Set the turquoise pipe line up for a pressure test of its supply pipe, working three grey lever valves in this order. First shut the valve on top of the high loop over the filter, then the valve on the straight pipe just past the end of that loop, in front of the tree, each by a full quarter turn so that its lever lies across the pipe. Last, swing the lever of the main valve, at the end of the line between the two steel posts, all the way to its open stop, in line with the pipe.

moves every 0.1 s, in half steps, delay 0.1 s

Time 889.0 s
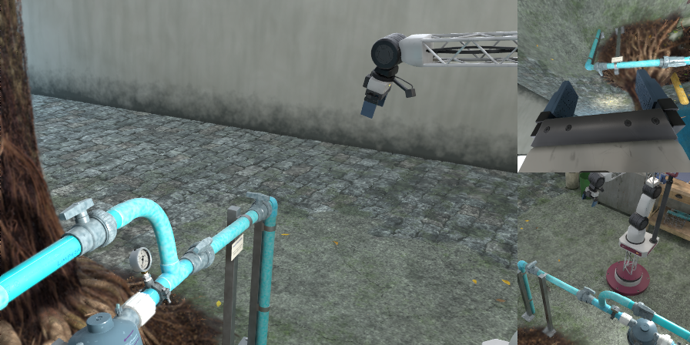C520 R593599679489596525453517413094e722540570

hold
R495500497500496500500
R485500493502488502500
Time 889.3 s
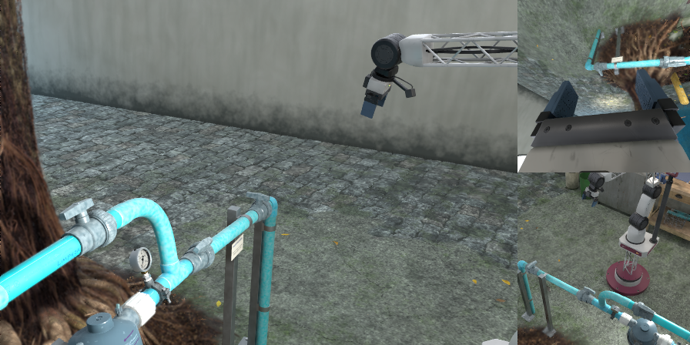C520 R593599679489596525453517413094e722540570

R474500487503478505500
R463500482505470507500
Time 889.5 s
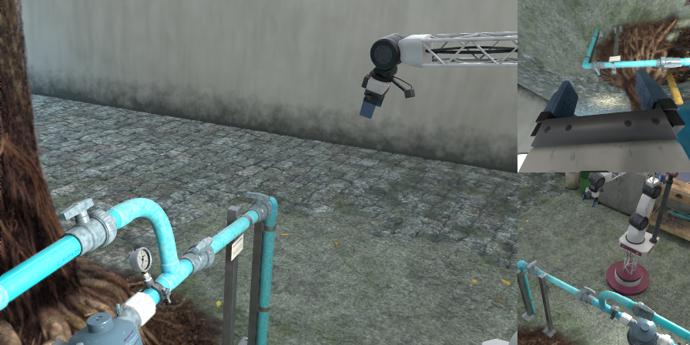C520 R591599678486596525458518411094e722540570

R450502475506462509500
R437502469510454510500
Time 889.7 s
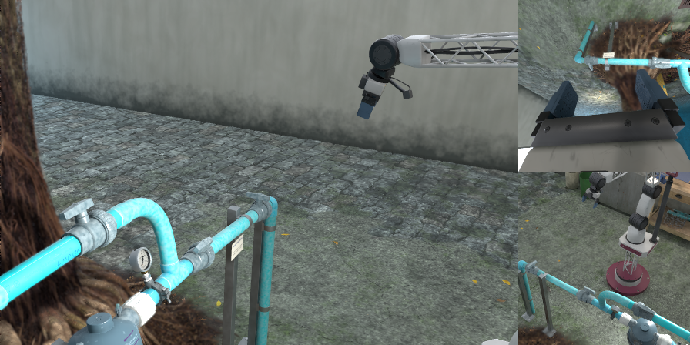C520 R587599676481595525469518407094e722540570

R424500460512446513500
R415502454514442513500
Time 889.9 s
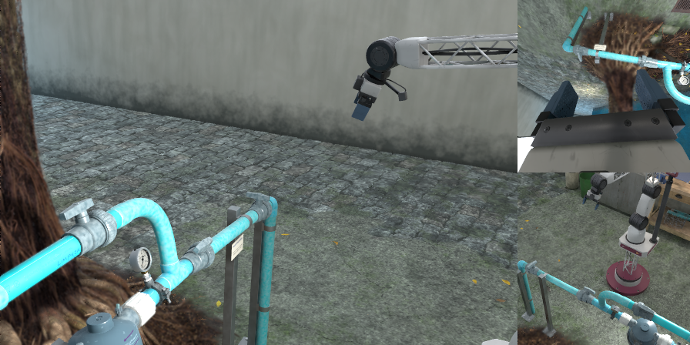C520 R580599673473593525485521403094e722541571

R408502449516442513500
R405504446517442516500
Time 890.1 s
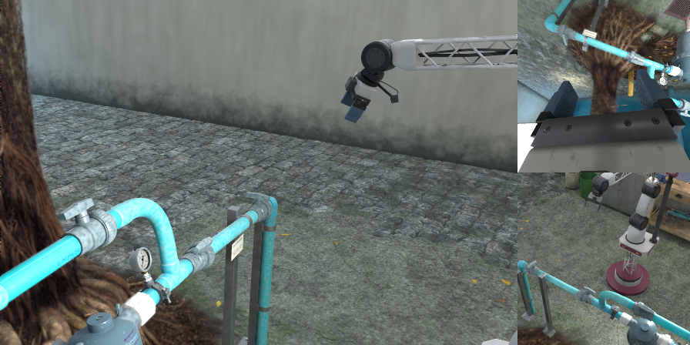C520 R571599668463590523505526404094e721541572

R401504443519442516500
R398504440520442514500
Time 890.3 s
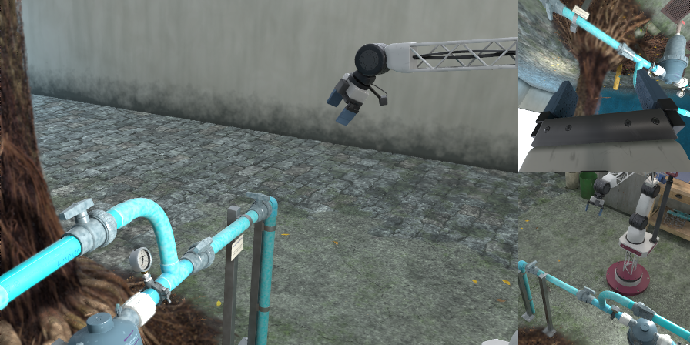C520 R560599662454587520523533409094e719541573

R394504438520442514500
R395506436520444514500
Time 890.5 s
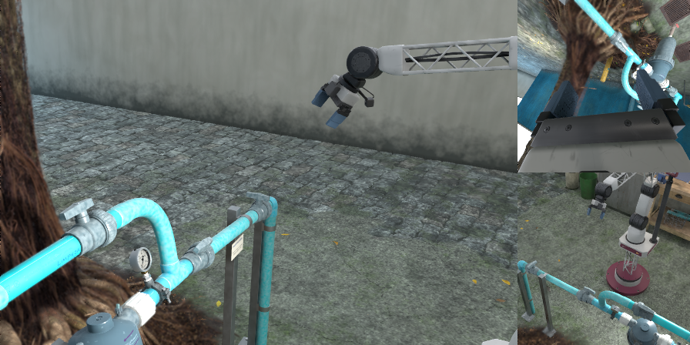C520 R549600655446583516540541418094e716541575

R397504434520446514500
R397506434520448514500
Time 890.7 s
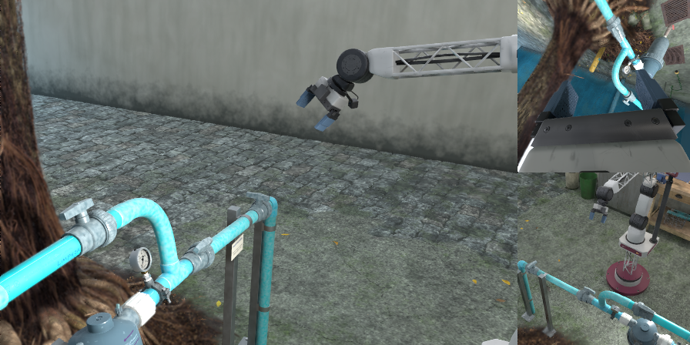C520 R539600648440579510553549431094e711541578

R399506434520450514500
R399508434522450513500
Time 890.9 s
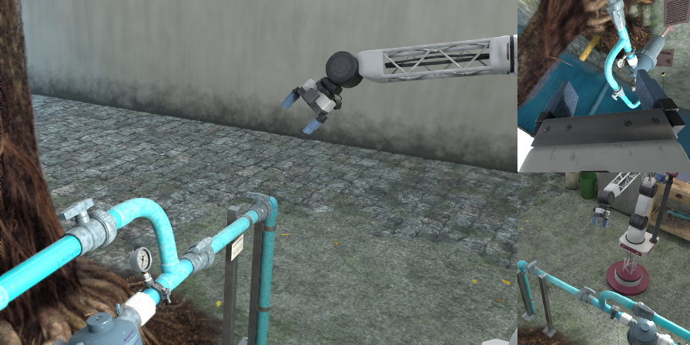C520 R528600641435576504562556446094e705542580

R399508434522450513500
R400510432522450513500
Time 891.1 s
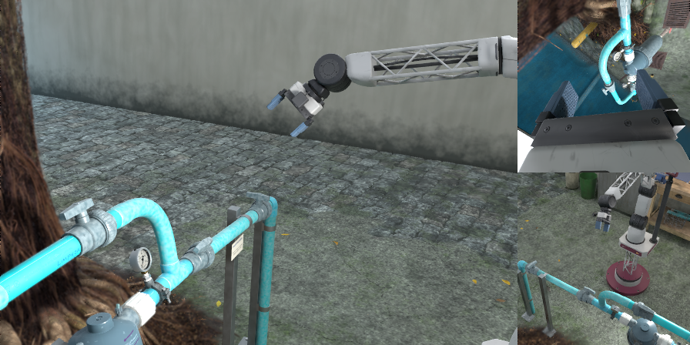C520 R517601635431573498568563463094e699543582

R400510432522450513500
R400510432522452515500
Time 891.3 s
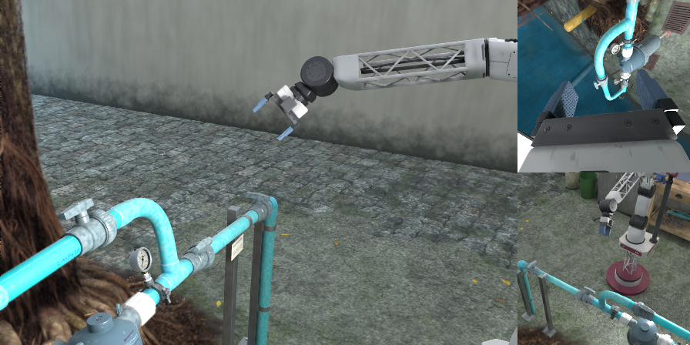C520 R507602627429570491570568481094e692544584

R401510433522452515500
R402512431523452515500
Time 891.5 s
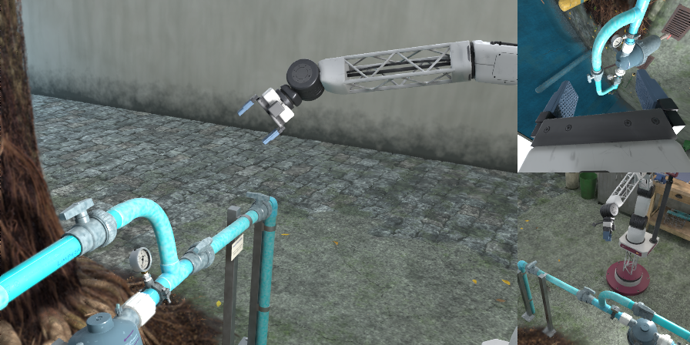C520 R496603620428568485569573498094e683546585

R401512433523452515500
R402512431523450517500
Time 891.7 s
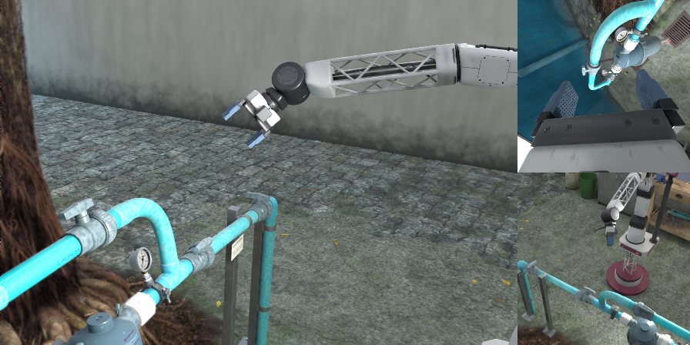C520 R486604613428566478563575517094e675549586

R403514433523450517500
R404516431523450517500
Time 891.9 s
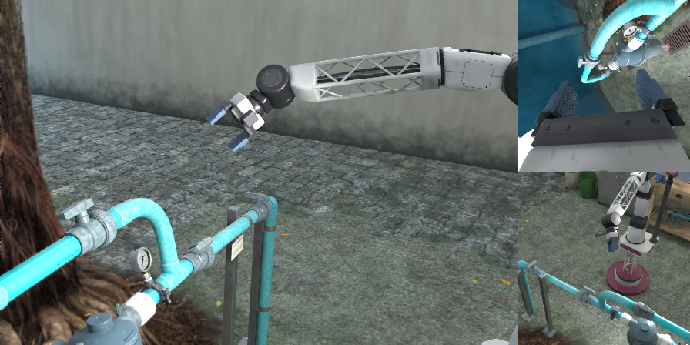C520 R476605606429564471554577534094e665552587

R403516433521450519500
R404516431521450519500
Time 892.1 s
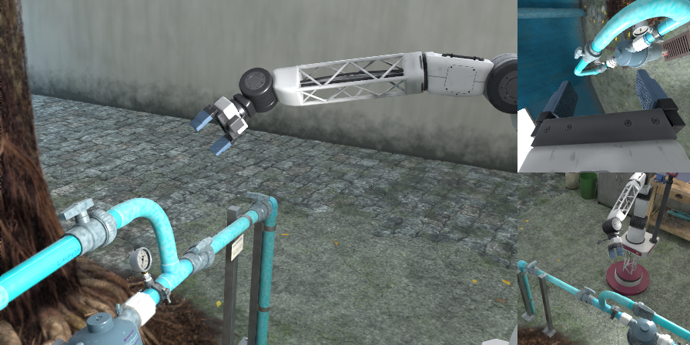C520 R466607599431562463542576550094e655556588

R405518434522452521500
R407518434522452521500
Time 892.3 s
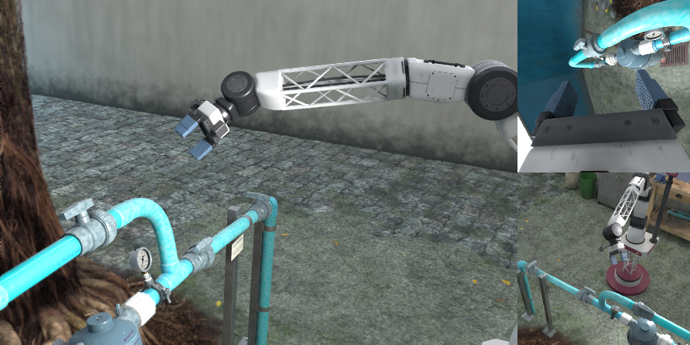C520 R456609591434561456527574562094e645561588

R408520432520450520500
R407520434520450520500e389576496
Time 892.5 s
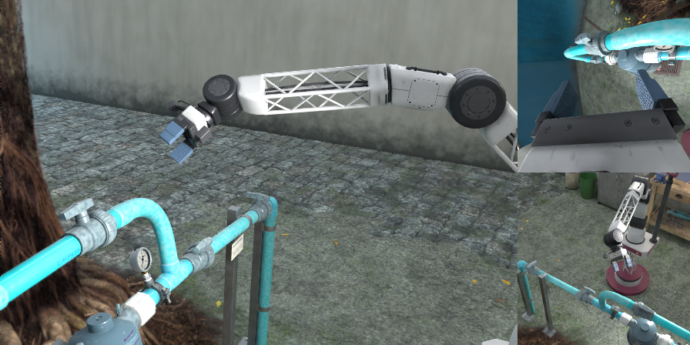C520 R446611584438560449509569571094e634566588

R411520435520452520500e391584494
R415520438518454520500e395590493
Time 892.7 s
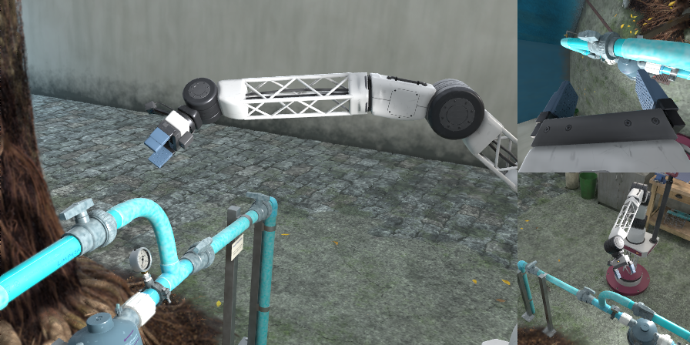C520 R436613577444560443491564577094e622574588

R421518445516458520500e398594491
R429520449515460517500e404594491
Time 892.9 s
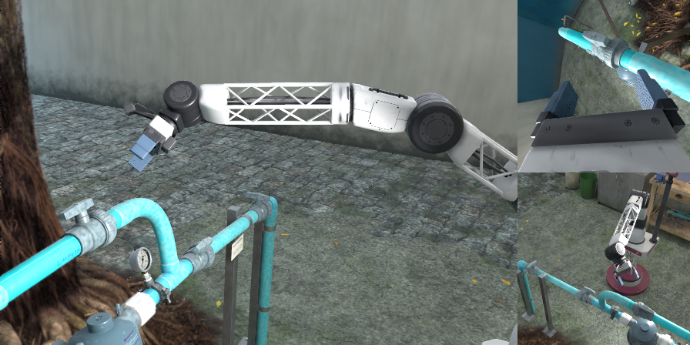C520 R427615571450560438473557578094e611583587

R434514452515464517500e408598489
R439516457513468515500e414594491
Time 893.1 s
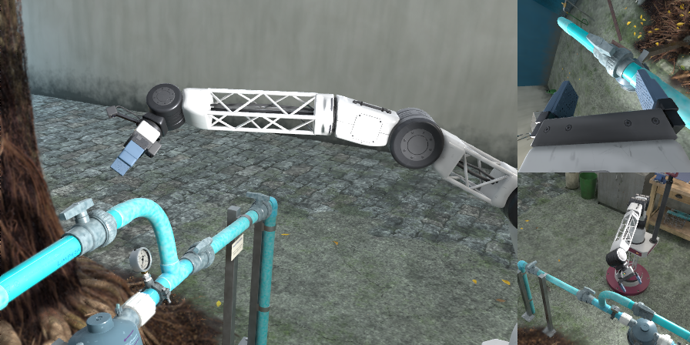C520 R420617565455561435459550576094e601593586

R447514461511470515500e420588490
R455512468510476512500e435566491
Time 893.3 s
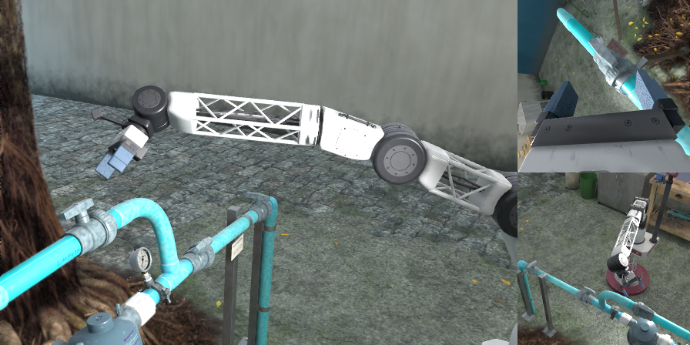C520 R414618561459562433448544573094e591603585

R466510477508482510500e451544492
R482504488
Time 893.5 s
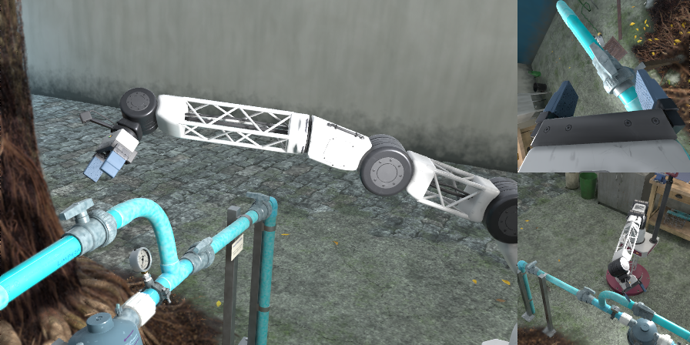C520 R409619558462563432440539570094e584611584

R493504494
R500498500500500500500
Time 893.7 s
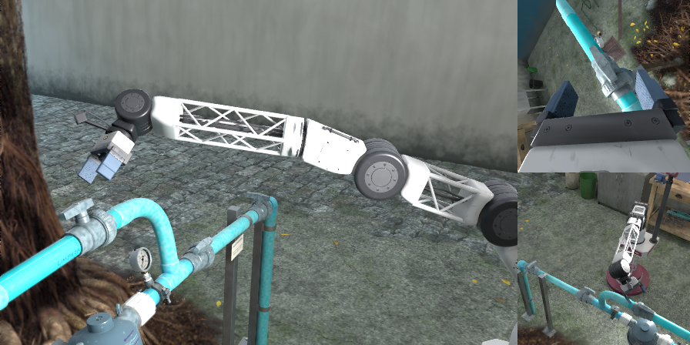C520 R408620557463563432438538568094e580614583

R500500500
hold
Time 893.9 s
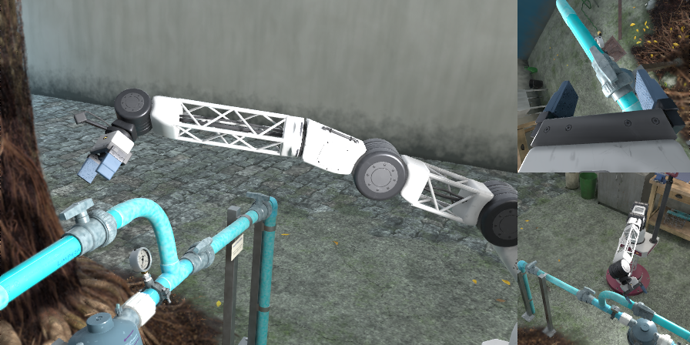C520 R408620557464564432437537568094e580614583

R494510489
R487524473500498500478
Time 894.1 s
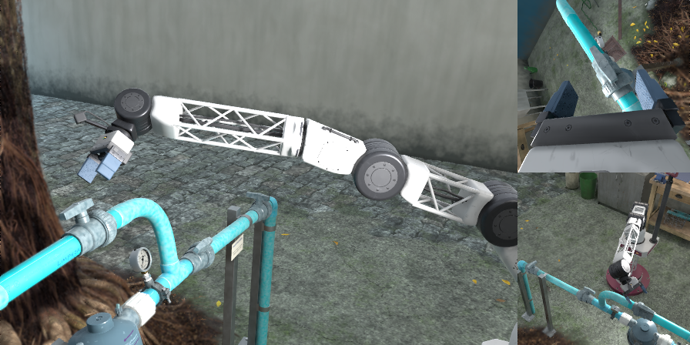C520 R408620556464564432437537568094e580614583

R479540455
R473548443
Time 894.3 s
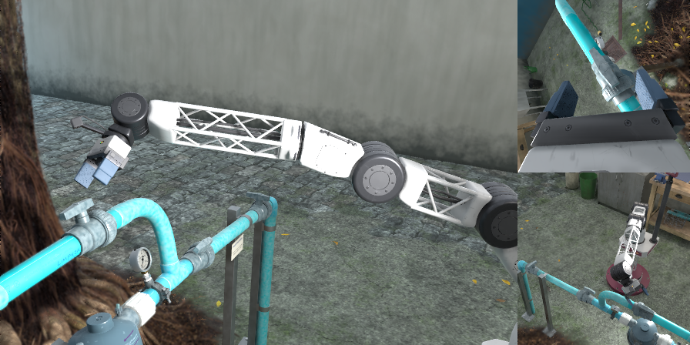C520 R406623553464564432437537568094e579615582

R475548444498500502500
R477544454498500502462
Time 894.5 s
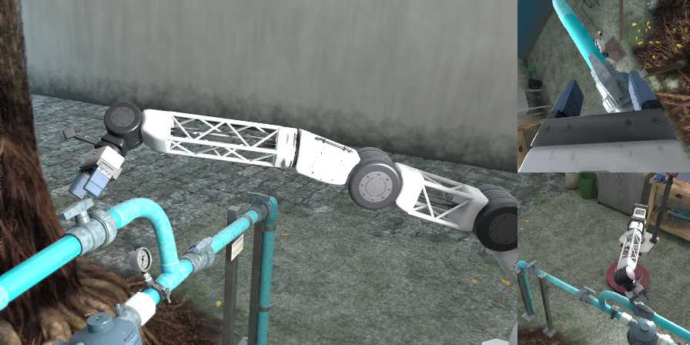C520 R403628547464563431437537568072e576619579

R483532466
R487522473
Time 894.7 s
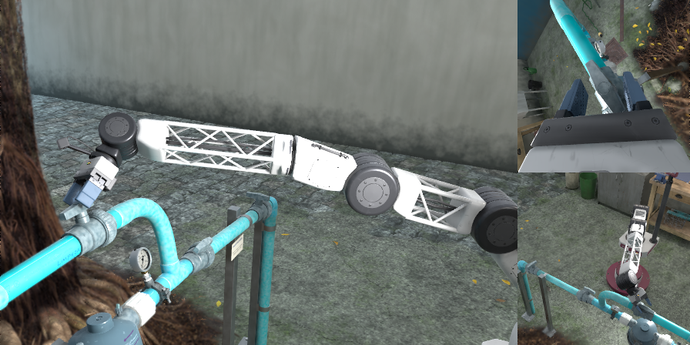C520 R401632542464563431437538567051e574622577

R493514484
R496512481
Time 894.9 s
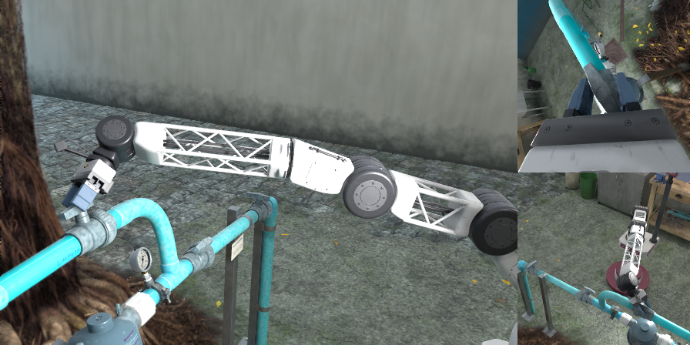C520 R400633542464563431436537567040e573624576

hold
hold
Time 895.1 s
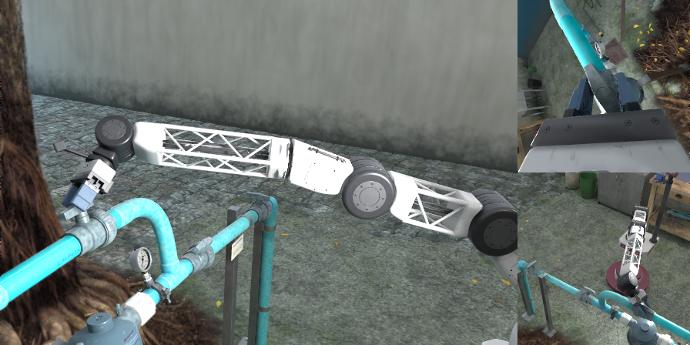C520 R400633542465563430435537566040e572624576

R495518483503512496490
R493522486505522497500
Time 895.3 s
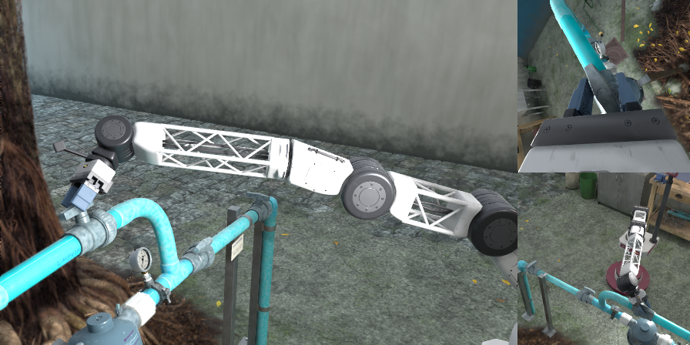C520 R400633542465563431435537567040e572624576

R492526488507532495500
R491532492511540494500
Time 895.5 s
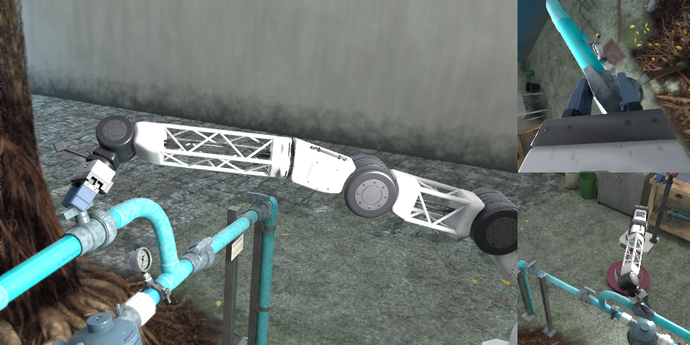C520 R399633542461564434439536571043e573623576

R491534494512546492500
R491534496514550491500
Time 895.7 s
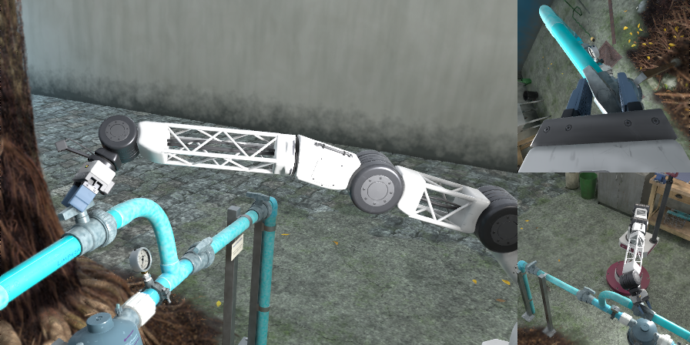C520 R399633542455566439446535577043e576620575

R491534496512544492500
R491534494509536494500
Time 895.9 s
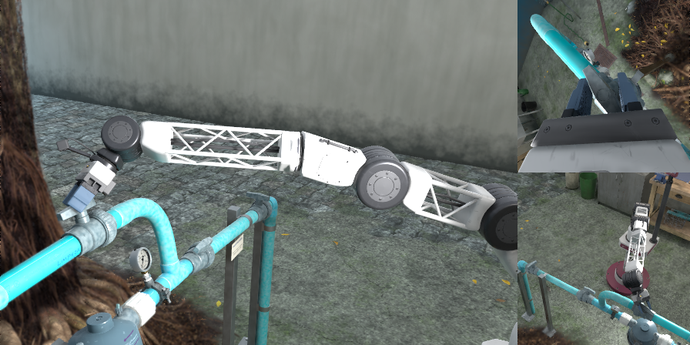C520 R399633542450568446455533583043e579616573

R491534496507532493500
R491534496507532493500
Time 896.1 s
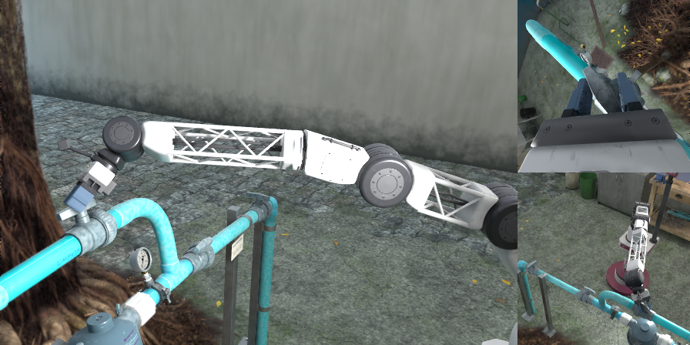C520 R399633542448569450459532586043e580614572

R493534496507534493500
R493534496507534493500
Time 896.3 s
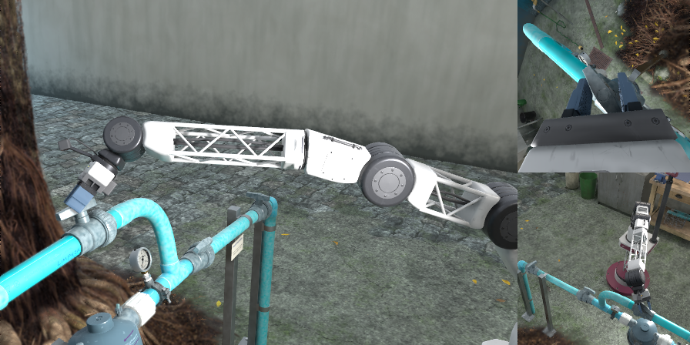C520 R399633543447570453463531588043e581613572

R493534496507532493500
R493534496507532493500e506500479
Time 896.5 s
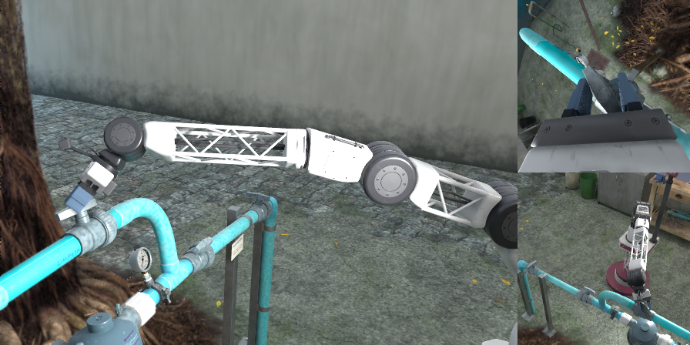C520 R399633543445571456468530590043e582612571

R492534498507532493500
R492534498507532493500
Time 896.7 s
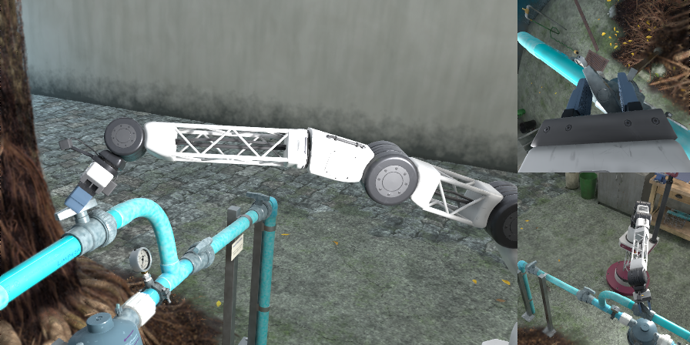C520 R399634543444572460472529591043e582612570

R492534498509532494500
R492534498509534494500
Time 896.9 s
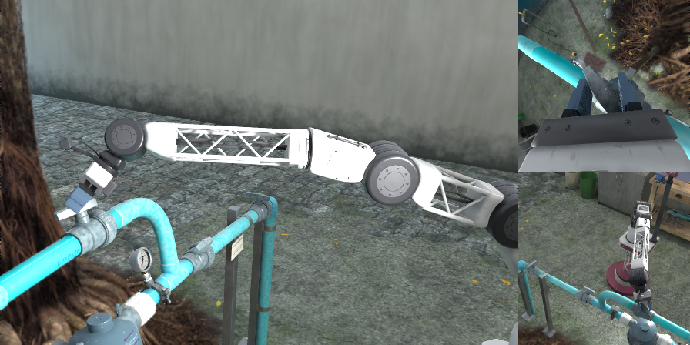C520 R399634543442573463476528593043e583611570

R492534500512542492500
R491534502514550491500
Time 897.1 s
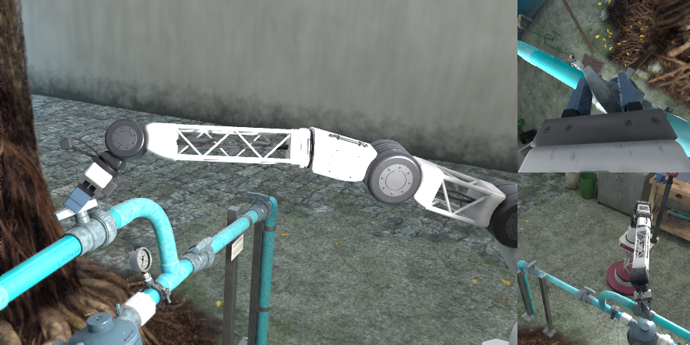C520 R399634543441574467481527595043e584610569

R493534505514556491500
R493534507516556491500
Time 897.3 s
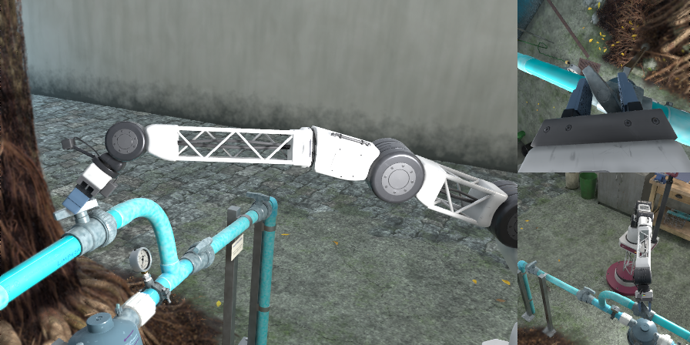C520 R399634544439576477493524597044e585609567

R494536507516556491500
R494536507516556491500
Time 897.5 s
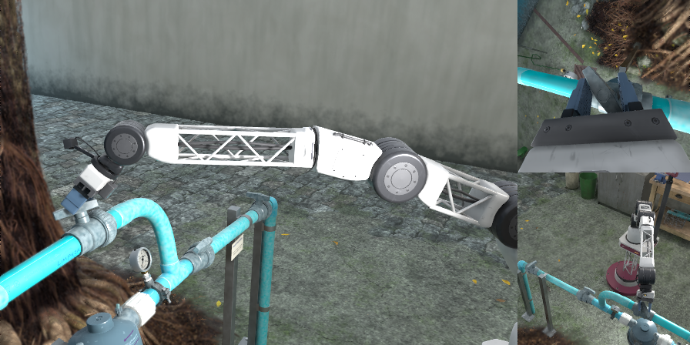C520 R399634544437577488507520598044e585608565

R496536509517556489500
R498536510517556489500
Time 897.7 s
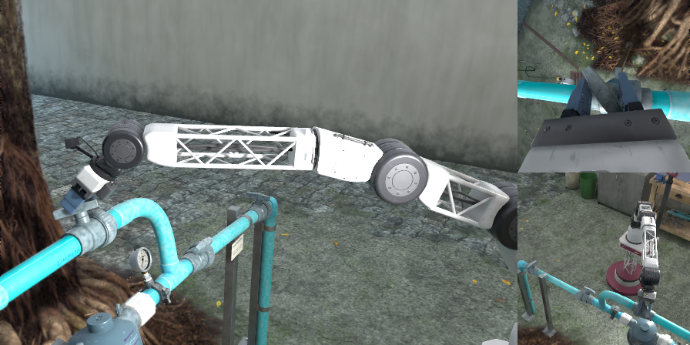C520 R399634545438578500520516597045e585608563

R498536510517554489500
R500536510517554489500
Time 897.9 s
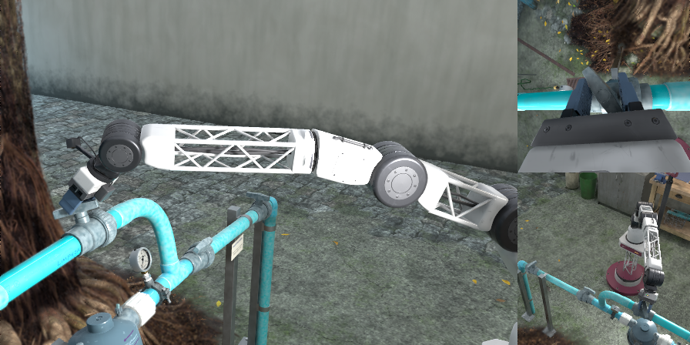C520 R399634545440579511533512594045e584609560

R500536512517556489500
R502536513517556489500
